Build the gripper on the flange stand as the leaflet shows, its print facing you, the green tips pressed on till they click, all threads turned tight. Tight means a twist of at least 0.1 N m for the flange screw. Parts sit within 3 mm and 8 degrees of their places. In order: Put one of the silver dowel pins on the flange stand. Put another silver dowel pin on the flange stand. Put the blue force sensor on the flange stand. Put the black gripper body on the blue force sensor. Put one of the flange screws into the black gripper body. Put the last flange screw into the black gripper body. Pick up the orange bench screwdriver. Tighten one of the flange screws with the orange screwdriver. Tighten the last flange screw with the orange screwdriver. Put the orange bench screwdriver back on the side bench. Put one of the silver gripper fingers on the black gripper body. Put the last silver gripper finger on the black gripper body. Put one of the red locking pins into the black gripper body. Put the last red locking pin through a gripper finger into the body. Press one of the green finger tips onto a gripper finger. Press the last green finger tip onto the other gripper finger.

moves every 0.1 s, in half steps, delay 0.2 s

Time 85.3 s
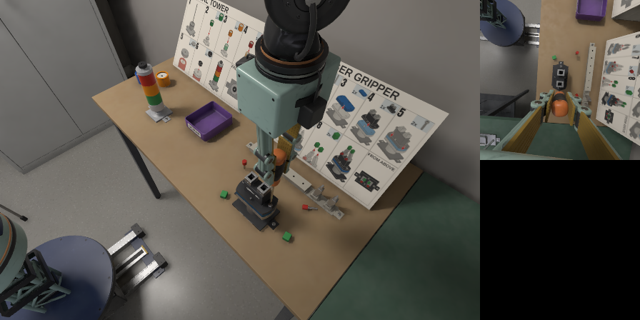C554 R521610327501600501575499566031e422460318

R502504501500584500500
R502504501500584500500
R503504499500584500500
R503504499503584499500
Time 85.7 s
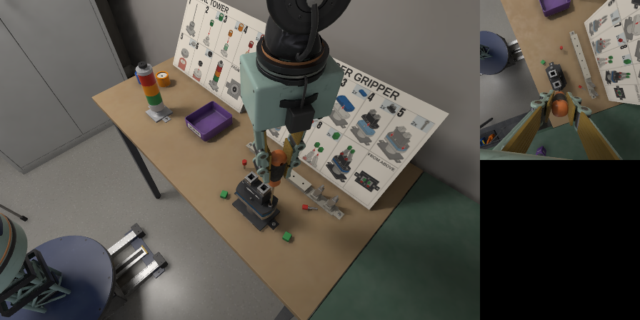C554 R521611327501600500598499520031e423460319

R503504499501584498500
R503504499500584500500
R503504499500584500500
R502504496502584501500
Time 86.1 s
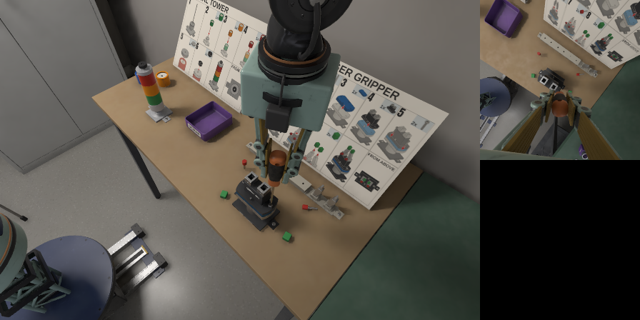C554 R522611327501600499595499468031e423461319

R502504496503586499500
R502504496500584500500
R503504499500584500500
R501504498500584500500
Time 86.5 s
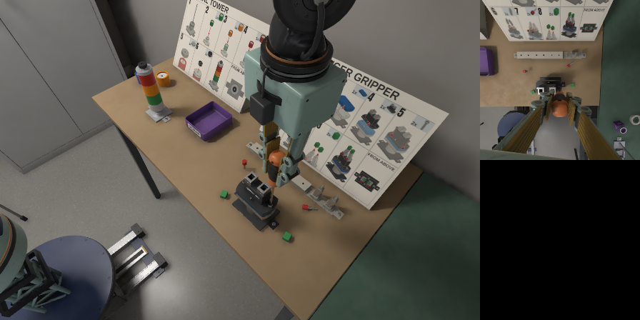C554 R522611326500600499559499419031e424461319

R502504496500584500500
R500504496501586498500
R499504497501586498500
R499504497500584500500
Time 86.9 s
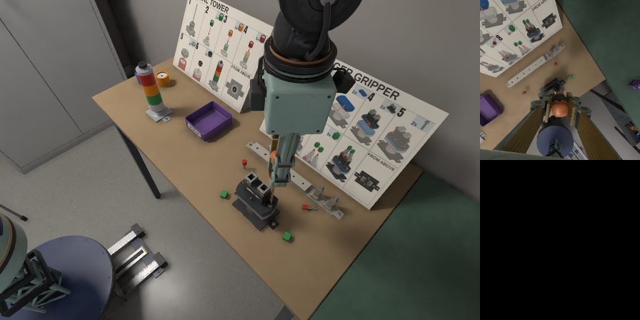C554 R523611326499600498495498400031e425462319

R499504497500586500500
R499504497500588500500
R496504498501588498500
R498504499500588500500
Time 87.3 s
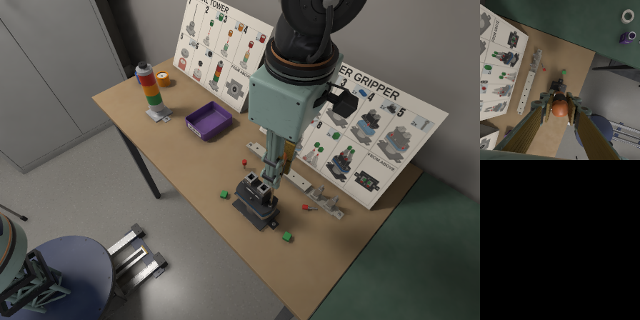C554 R522611325498600499438498422031e425462318

R498504499500588500500
R498504499500586500500
R496504500500586500500
R497504501500586500500
